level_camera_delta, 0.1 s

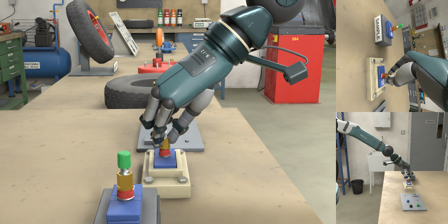R -5 175 507, -30 88 37, -78 -1 -62, 2, tips 15 34 125, 16 59 127, 6 44 74. Camera 240, 0 26 96, 100 1 0

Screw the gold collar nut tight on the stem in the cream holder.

R499502500493508495498t501510496i502490496m500500497
